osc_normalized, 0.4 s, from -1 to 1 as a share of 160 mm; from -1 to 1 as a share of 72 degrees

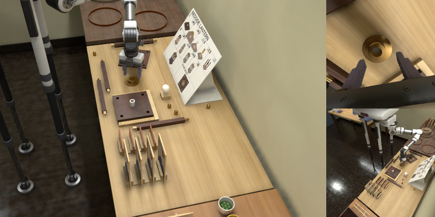R 523 -178 57, 0 -1 -100, 87 -49 1, 64. Base. Camera 297 -1649 1275, 18 69 -70, 97 -23 2

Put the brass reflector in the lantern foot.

[-0.011, 0.060, -0.119, 0.007, -0.002, 0.000, -0.17, 0.000, 0.000, 0.000]
